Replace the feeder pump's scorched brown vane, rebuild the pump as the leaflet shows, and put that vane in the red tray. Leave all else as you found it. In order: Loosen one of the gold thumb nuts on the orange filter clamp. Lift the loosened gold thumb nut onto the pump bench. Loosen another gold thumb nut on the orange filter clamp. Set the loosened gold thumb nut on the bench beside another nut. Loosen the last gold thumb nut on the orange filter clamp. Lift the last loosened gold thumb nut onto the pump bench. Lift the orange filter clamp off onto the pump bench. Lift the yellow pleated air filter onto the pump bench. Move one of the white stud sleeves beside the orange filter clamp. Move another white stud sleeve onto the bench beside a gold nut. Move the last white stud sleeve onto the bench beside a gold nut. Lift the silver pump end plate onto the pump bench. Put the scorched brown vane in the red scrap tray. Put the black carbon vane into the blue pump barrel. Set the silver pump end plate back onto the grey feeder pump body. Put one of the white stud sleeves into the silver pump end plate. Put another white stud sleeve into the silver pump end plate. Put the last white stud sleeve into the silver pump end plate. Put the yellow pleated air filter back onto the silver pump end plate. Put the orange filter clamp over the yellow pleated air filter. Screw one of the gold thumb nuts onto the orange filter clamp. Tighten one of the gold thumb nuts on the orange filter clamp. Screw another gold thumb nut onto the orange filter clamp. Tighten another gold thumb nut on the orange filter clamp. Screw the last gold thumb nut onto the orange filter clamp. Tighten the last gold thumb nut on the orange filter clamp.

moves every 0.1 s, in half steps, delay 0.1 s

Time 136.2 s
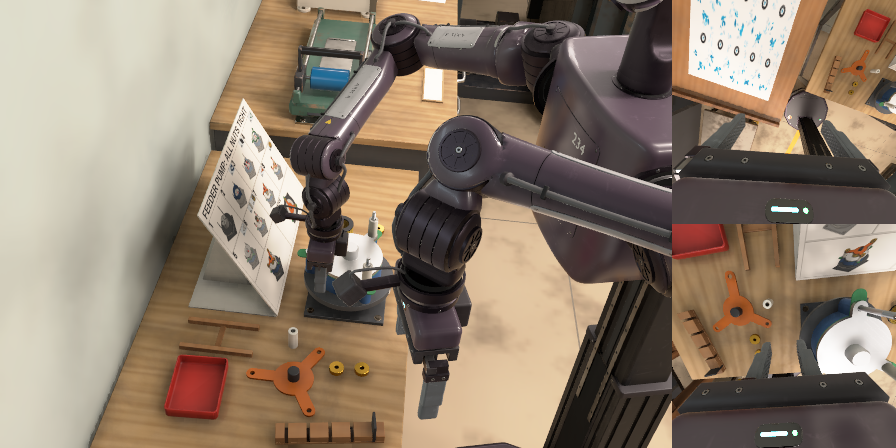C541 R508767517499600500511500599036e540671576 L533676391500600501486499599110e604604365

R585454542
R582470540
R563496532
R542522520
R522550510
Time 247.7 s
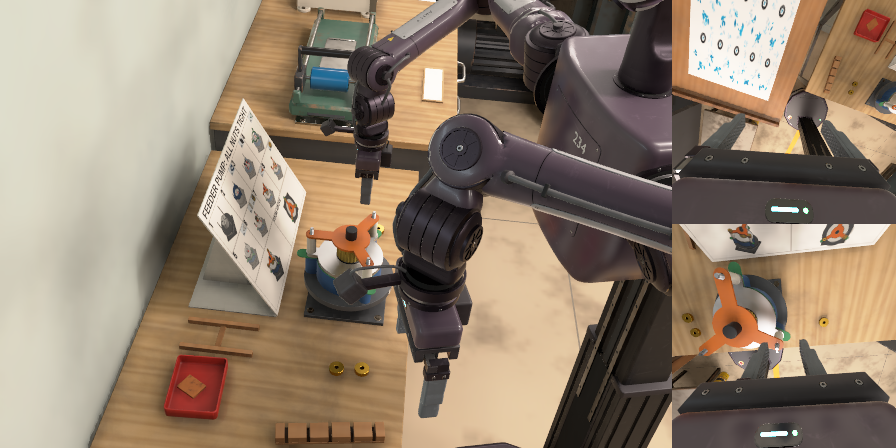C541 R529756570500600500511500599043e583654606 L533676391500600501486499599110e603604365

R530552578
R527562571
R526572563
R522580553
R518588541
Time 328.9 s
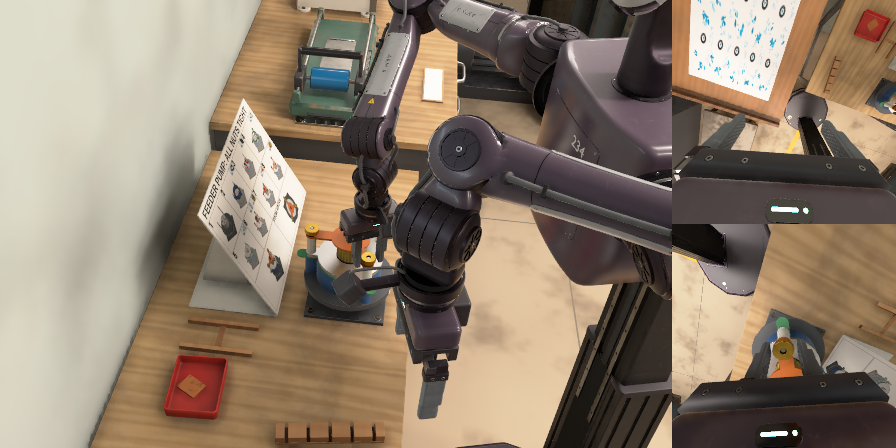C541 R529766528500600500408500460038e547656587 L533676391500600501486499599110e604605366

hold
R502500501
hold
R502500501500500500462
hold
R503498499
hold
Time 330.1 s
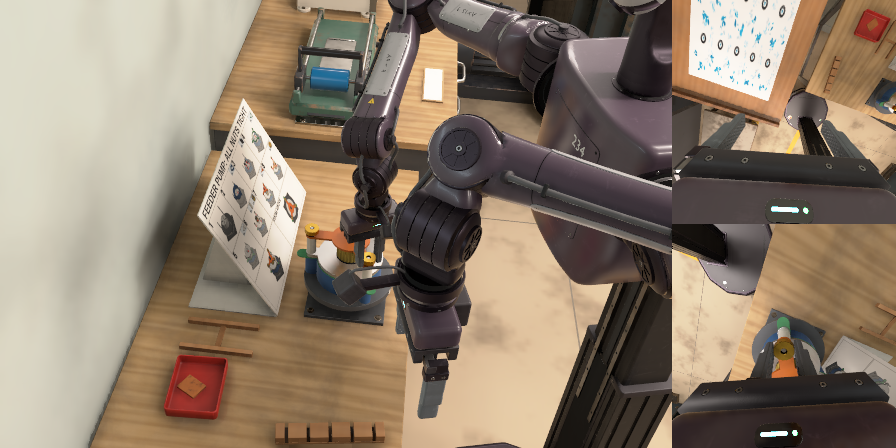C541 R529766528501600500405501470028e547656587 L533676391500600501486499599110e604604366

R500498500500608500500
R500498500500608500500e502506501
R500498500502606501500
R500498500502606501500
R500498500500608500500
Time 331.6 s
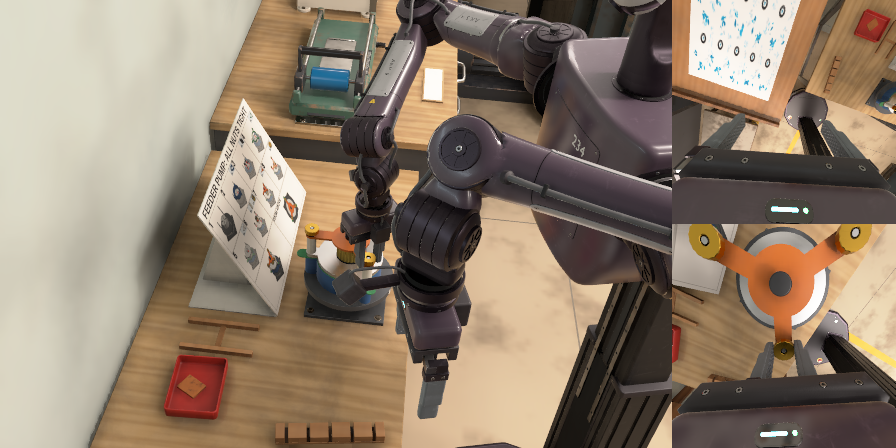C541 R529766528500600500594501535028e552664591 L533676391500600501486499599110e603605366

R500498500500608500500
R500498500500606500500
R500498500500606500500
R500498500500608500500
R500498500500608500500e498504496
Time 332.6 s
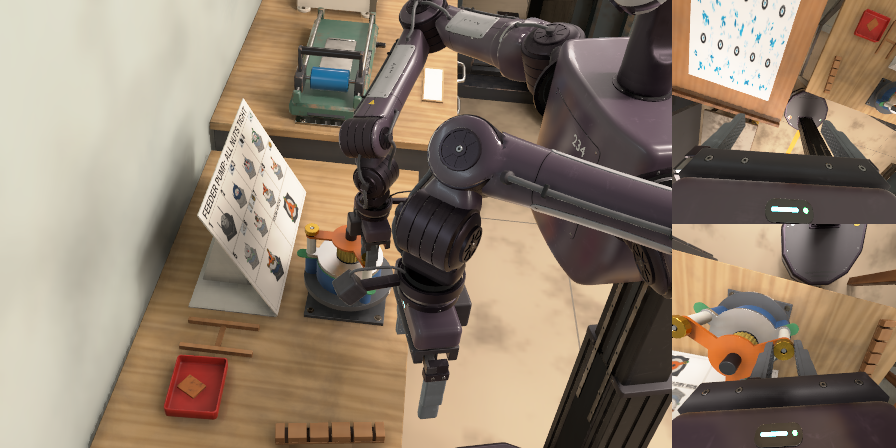C541 R529766528500600500520500402028e554668591 L533676391500600501486499599110e603605366

R500498500500498500514
R500498500500498500510
hold
hold
R504500501500492500500
R504500501500454500500
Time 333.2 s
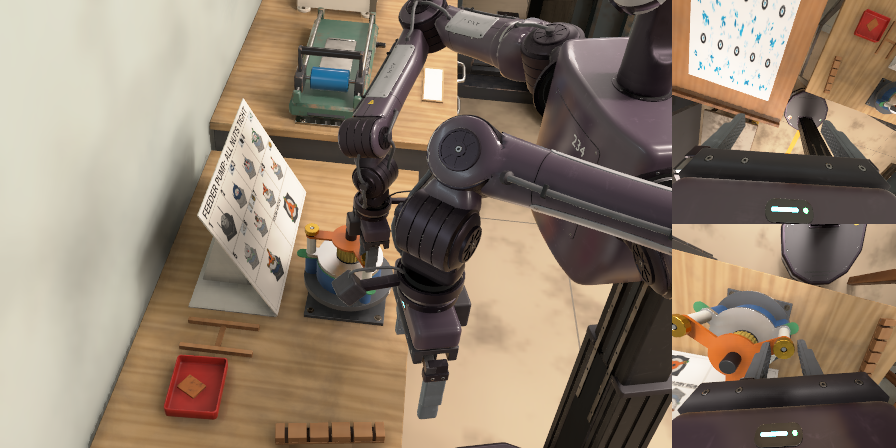C541 R528766528500600500520500402038e554668591 L533676391500600501486499599110e603605366

R504498501500412500500
R503498499500396500500e491488496
R503498499500394500500
R501498498500392500500
R502500501500392500500
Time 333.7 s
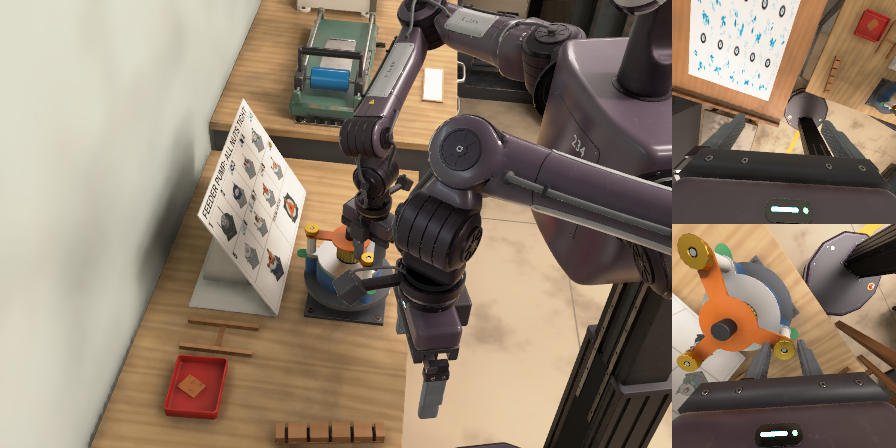C541 R529766528500600500582500443038e553666591 L533676391500600501486499599110e604605366

R502500501500394500500
R503498502500394500500e492488494
R503498499500392500500
R501498498500394500500
R502500501500394500500
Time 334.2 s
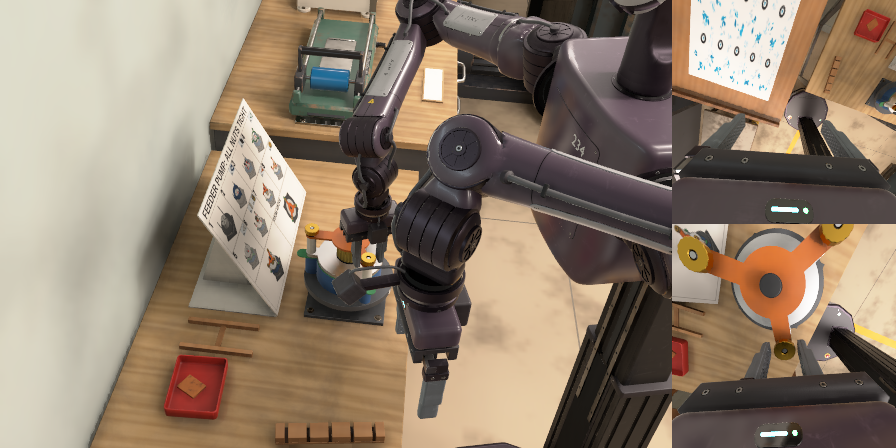C541 R529766528500600500591500542038e552664590 L533676391500600501486499599110e604604366

R503500502499392502500e495490497
R503498499499392502500
R503498499500394500500
R502498501500394500500
R502498501500394500500e490486493
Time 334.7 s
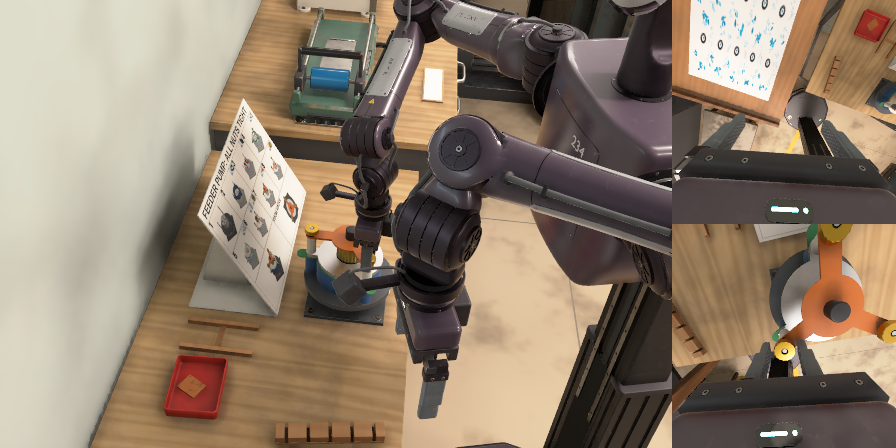C541 R529766528500600500511500599038e550661590 L533676391500600501486499599110e604605366

R502500501500392500500
R501500498500392500500
R503498499500394500500
R502498501500394500500
R502498501500394500500e490486493
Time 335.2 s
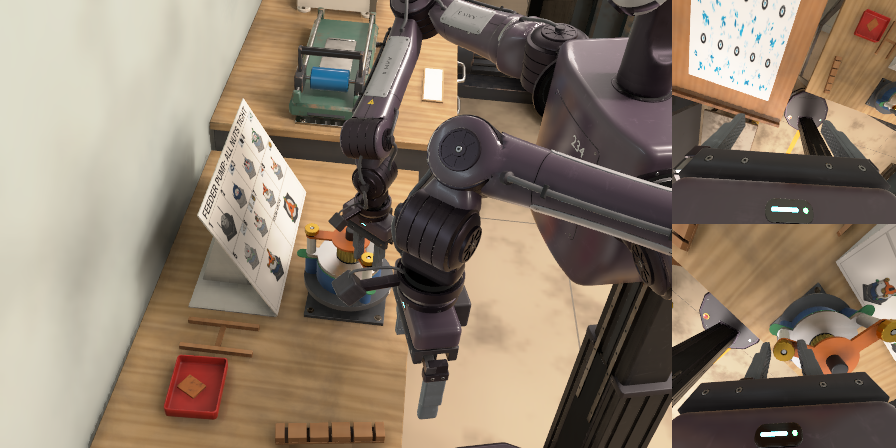C541 R529766528500600500420500560038e549659588 L533676391500600501486499599110e604605366

R504500501498392499500
R503498499498392499500
R502498501500402500500
R502498501499440502500
R502500501500480500500
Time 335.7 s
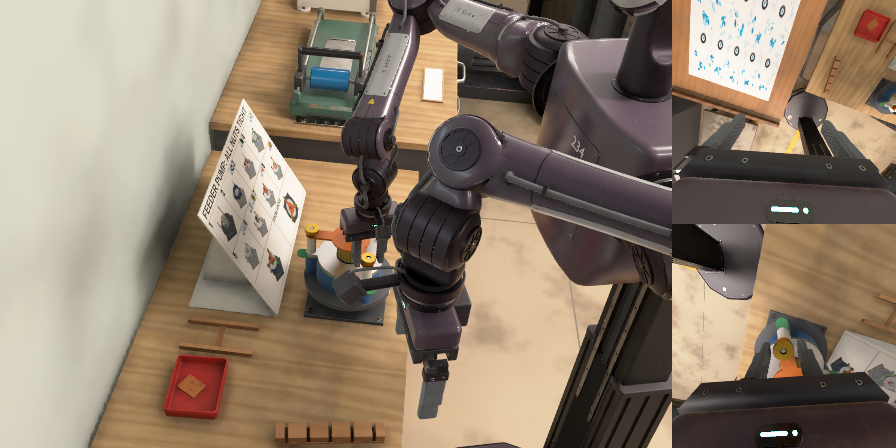C541 R529766528500600500406501465038e547656587 L533676391500600501486499599110e604605366

hold
R503500499500500500500
R503498499
R502498501500500500462
hold
hold
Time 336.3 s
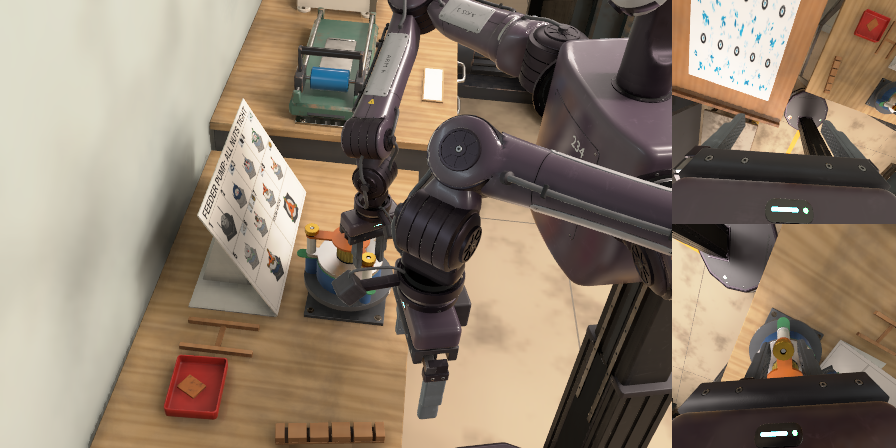C541 R529766528500600500410501456038e547656587 L533676391500600501486499599110e604605366

hold
hold
hold
R500498500499508502500e497492498
R500500500499546502500
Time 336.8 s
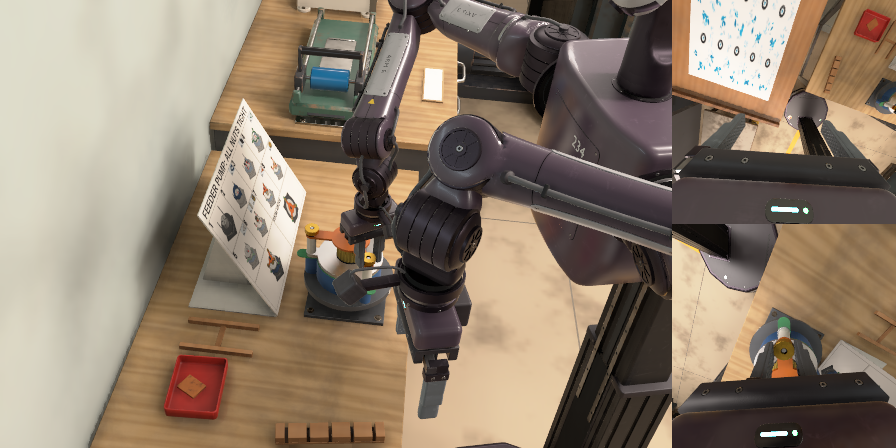C541 R529766528501600500410501457028e547656587 L533676391500600501486499599110e604605366

R501500498500588500500
R501500498500606500500
R501500498500608500500
R500500500502608501500
R500500500502608501500e501506503
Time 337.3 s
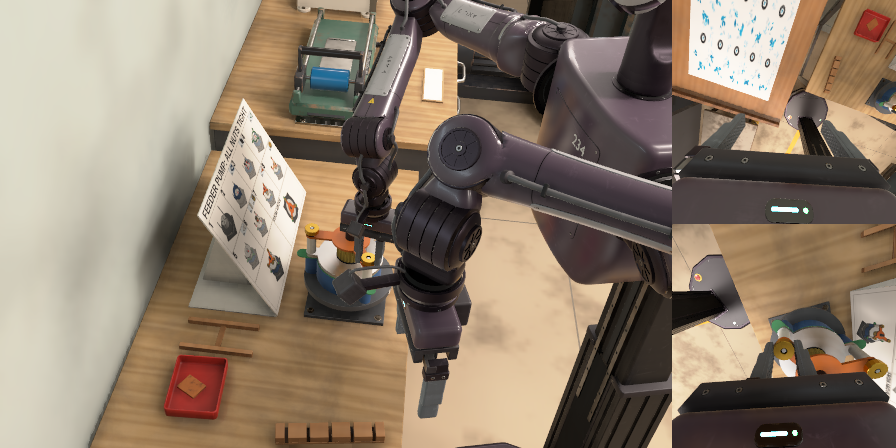C541 R529766528501600500408501540028e549658588 L533676391500600501486499599110e603604366

R500500500500608500500
R500500500500608500500
R500500500502608501500
R500500500502608501500
R500500500500608500500e502506501
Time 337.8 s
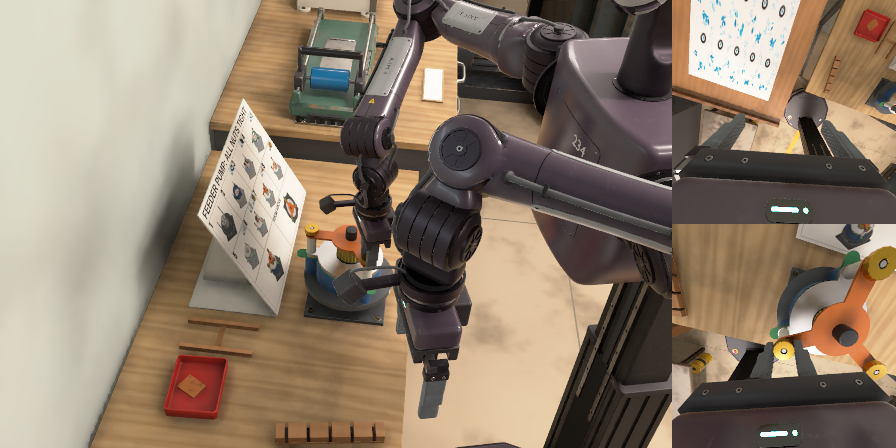C541 R529766528500600500487500599028e550661590 L533676391500600501486499599110e603605366

R500500500500608500500
R500500500502608501500
R500500500500608500500
R500500500500608500500e499508497
R500500500500608500500
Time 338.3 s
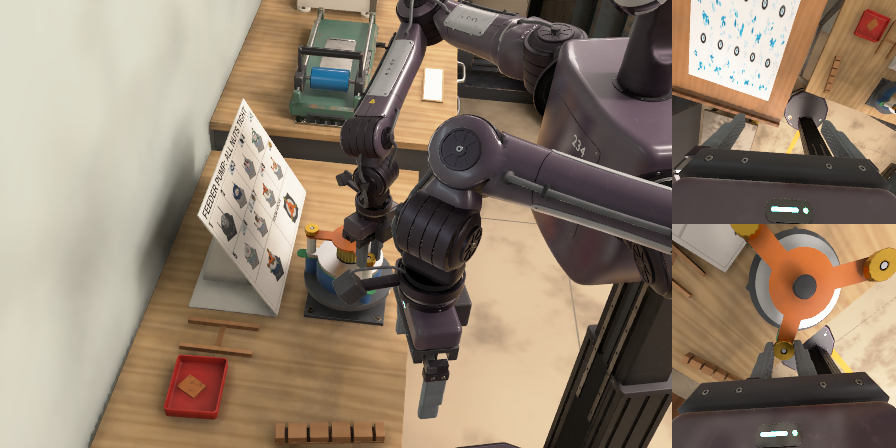C541 R529766528500600499579501562028e552663590 L533676391500600501486499599110e603605366

R500500500500608500500
R500500500501608498500
R500500500501608498500e497504498
R500500500500608500500
R500500500500608500500
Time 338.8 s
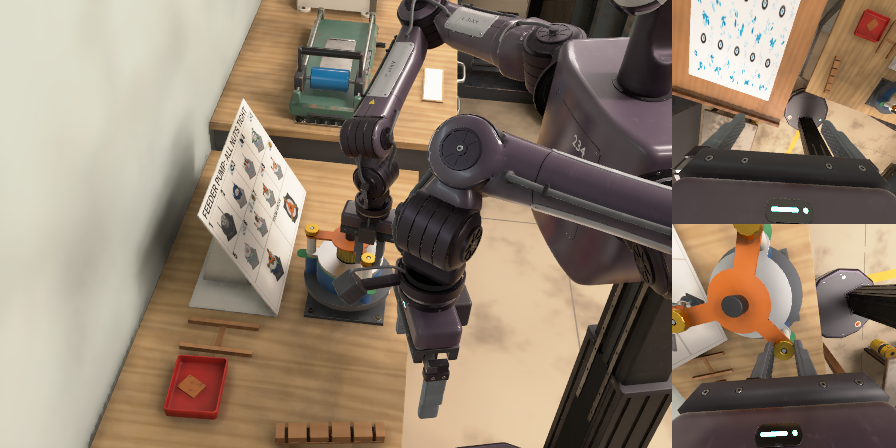C541 R529766528500600500593500464028e552665591 L533676391500600501486499599110e603605366

R500498500500608500500
R500498500500608500500
R500498500500600500500e498504496
R500498500500562500500
R500498500500522500500
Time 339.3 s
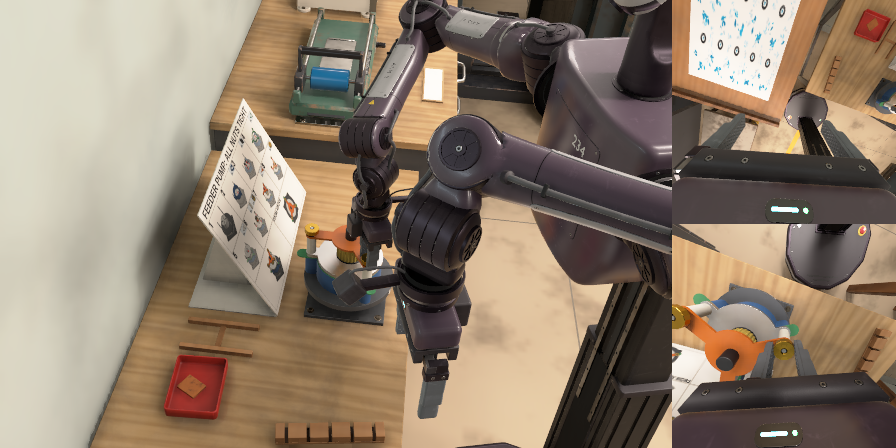C541 R529766528500600500525500403028e554667591 L533676391500600501486499599110e603605366

hold
hold
R500498500500500500514
R500498500500500500510
hold
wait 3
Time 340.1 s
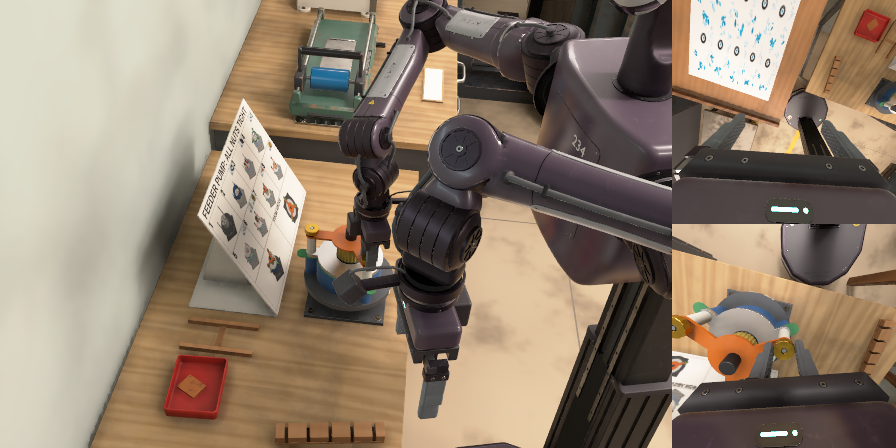C541 R529766528500600500520500402030e554667591 L533676391500600501486499599110e603605366

R504500501500492500500
R504500501500454500500
R504498501500414500500
R503498499500396500500
R503500499500392500500e491488496
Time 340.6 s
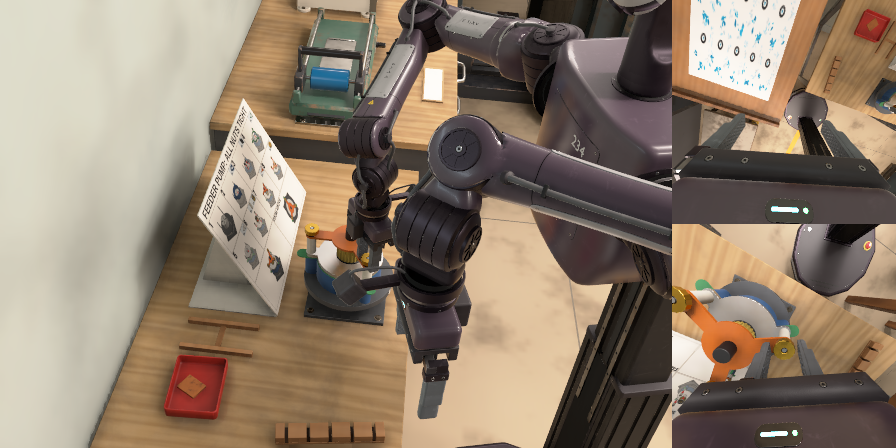C541 R529766528500600500552500415038e553667591 L533676391500600501486499599110e604605366

R502500501500394500500
R502498501500394500500
R503498499500392500500
R503498499499392502500
R502498501499394502500e493490496
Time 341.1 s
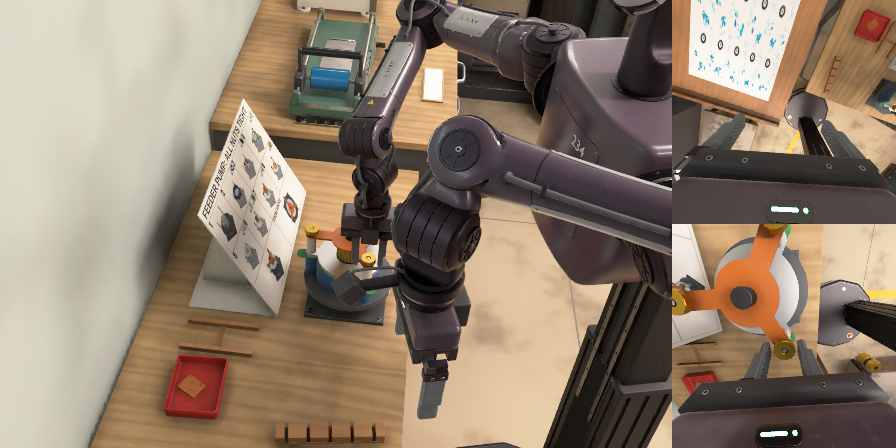C541 R529766528500600500600500501038e552665590 L533676391500600501486499599110e604605366

R502498501500394500500
R502500501500392500500
R502500501500392500500
R503498499500394500500e490488493
R503498499499394502500
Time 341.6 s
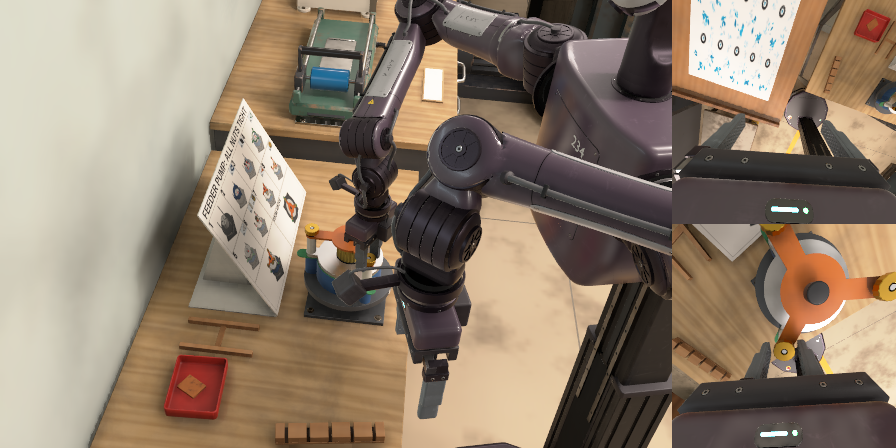C541 R529766528500600500550500587038e551663590 L533676391500600501486499599110e604605366

R503498499499394502500
R502500501500394500500
R502500501500392500500e488486492
R502498501500392500500
R503498499500394500500
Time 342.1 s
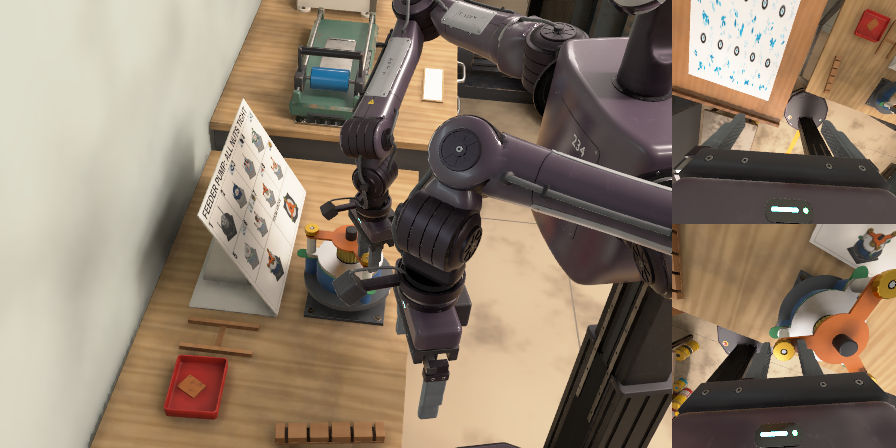C541 R529766528500600500451500587038e549660589 L533676391500600501486499599110e604605366

R503500499500394500500
R502498501500394500500
R502498501500394500500e489486491
R503500499498392499500
R502500501500400500500
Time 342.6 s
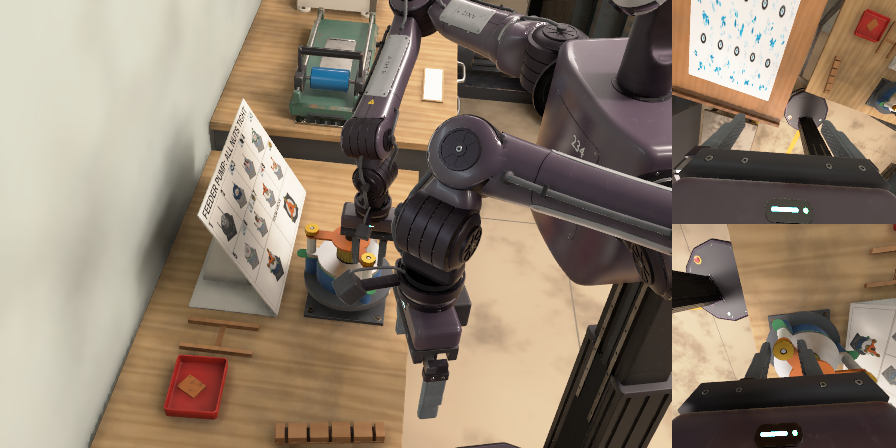C541 R529766528500600500400500503038e548657588 L533676391500600501486499599110e604605366

R502498501500438500500
hold
hold
hold
R502500501499500502462
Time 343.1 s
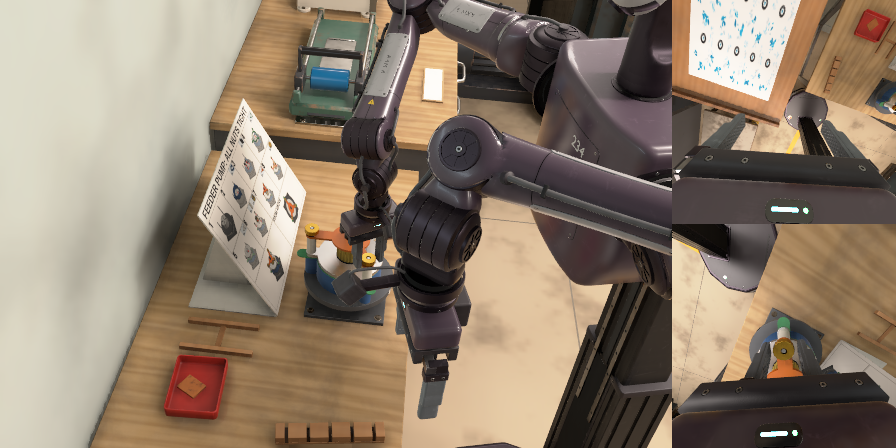C541 R529766528501600500410501457038e547656587 L533676391500600501486499599110e604605366

hold
R503498499500500500500
hold
hold
hold
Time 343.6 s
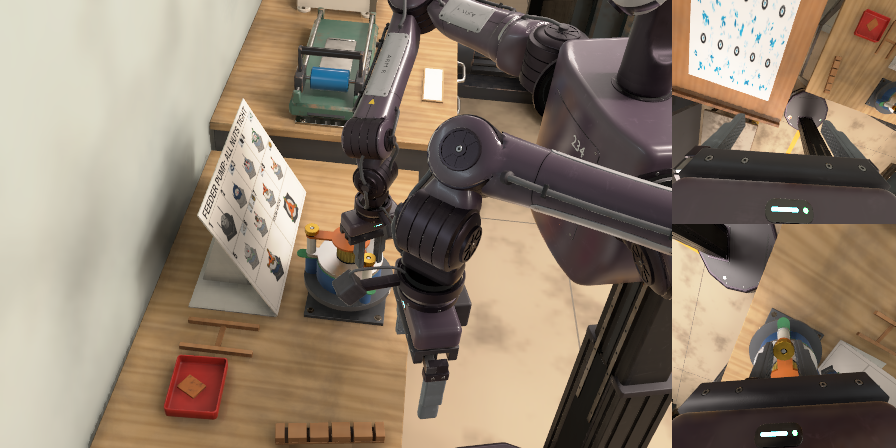C541 R529766528500600500410500456028e547656587 L533676391500600501486499599110e604605366

hold
hold
R500500500500524500500
R500500500500568500500
R500500500500600500500e502508504
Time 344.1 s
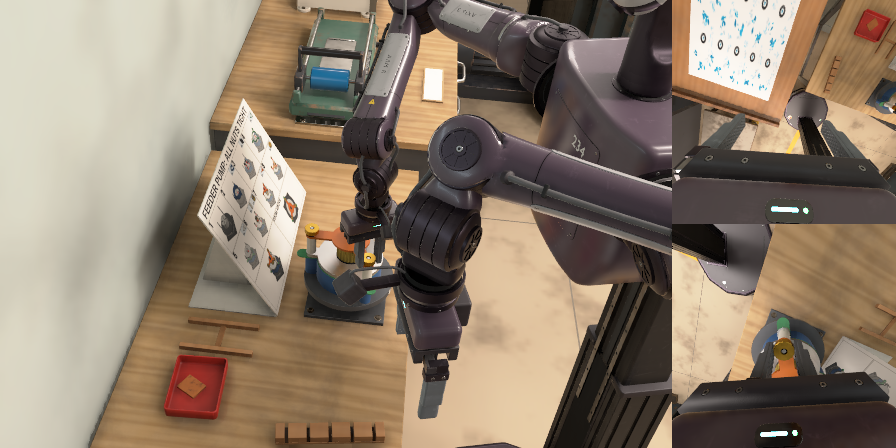C541 R529766528500600500405500470028e547656587 L533676391500600501486499599110e604605366

R500500500500608500500
R500500500500606500500
R502500501500606500500
R502500501500608500500e502506501
R502500501500608500500
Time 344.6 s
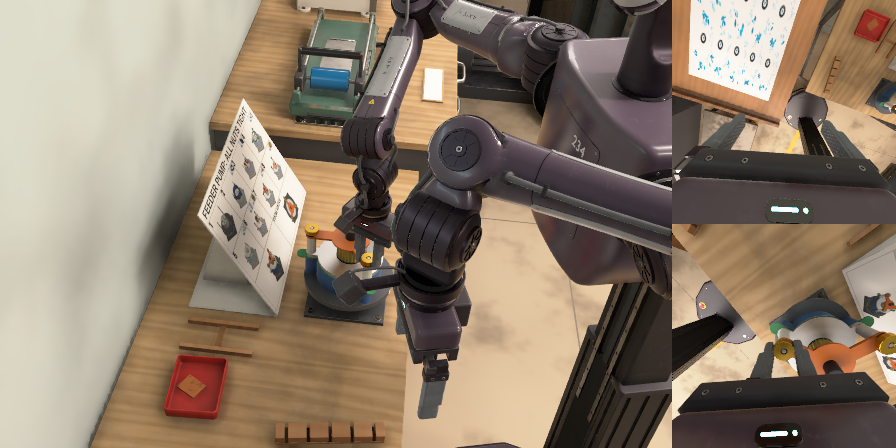C541 R529766528500600500425500566028e549659589 L533676391500600501486499599110e603605366

R502500501500608500500
R502500501500606500500
R501500498500606500500
R501500498500608500500e498506496
R501500498500608500500
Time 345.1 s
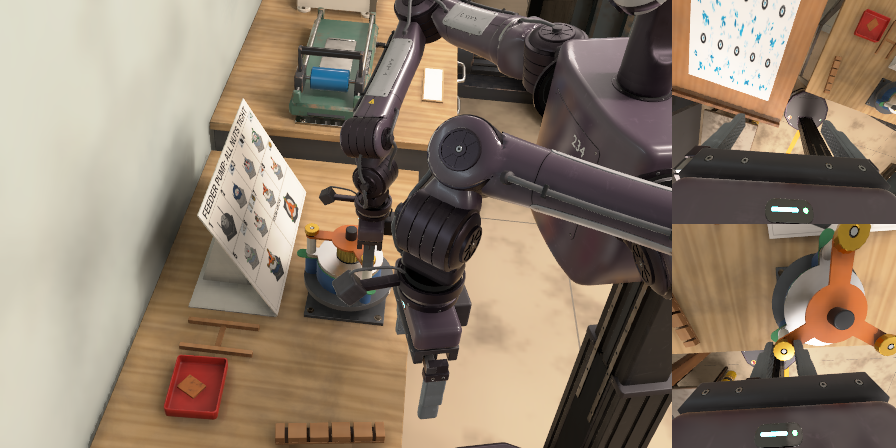C541 R529766528500600500518500598028e551662590 L533676391500600501486499599110e604605366

R501500498500606500500
R501500498500606500500
R501500498500608500500
R501500498500608500500e498506496
R501500498500606500500
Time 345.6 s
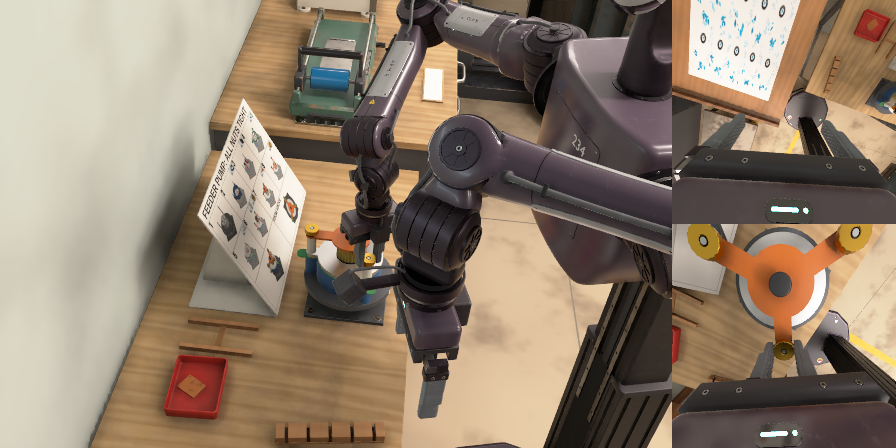C541 R529766528500600500594501534028e552664591 L533676391500600501486499599110e603605366

R501500498500606500500
R501500498500608500500
R501500498500608500500
R501500498500608500500e498506499
R500500500500608500500
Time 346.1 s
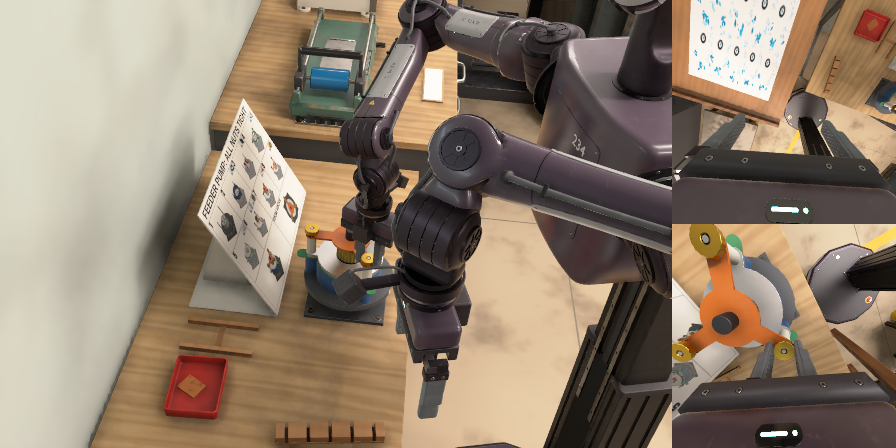C541 R529766528500600500578500437028e553667591 L533676391500600501486499599110e603604366

R500500500500608500500
R500500500500586500500
R502500501500542500500
hold
hold
